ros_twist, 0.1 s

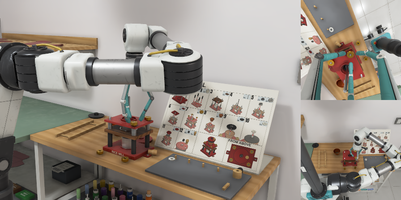R 378 -285 153, 3 3 -100, -52 86 1, 41, tips 0 -27 200, 24 14 200, -23 13 200. Base. Camera -531 -906 471, 83 50 -22, 52 -85 2

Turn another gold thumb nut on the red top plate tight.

twist: {linear: {x: -0.004, y: -0.014, z: -0.020}, angular: {x: 0.00, y: 0.00, z: 0.00}}
gripper: {position: 0.020}
thumb: {thumb_x: 0.000, thumb_y: 0.078, thumb_z: -0.020}
index: {index_x: -0.102, index_y: -0.051, index_z: -0.030}
middle: {middle_x: 0.104, middle_y: -0.052, middle_z: -0.030}
cmd_vel: {linear: {x: 0.000, y: 0.000}, angular: {z: 0.00}}
